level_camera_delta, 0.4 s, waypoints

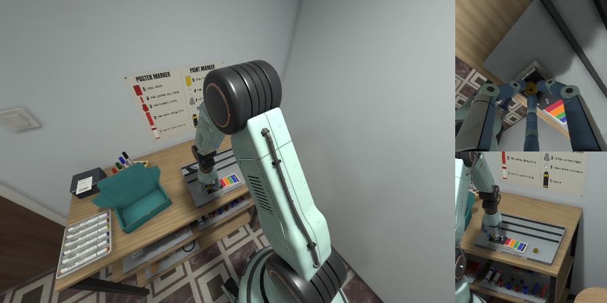R -90 654 410, 0 100 1, 70 0 71, 18, tips 0 -18 145, 14 11 145, -13 9 144. Base. Camera 713, 0 70 71, 100 0 0

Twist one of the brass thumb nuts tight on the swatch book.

R498499500500499500506t500497500i502501500m498501500
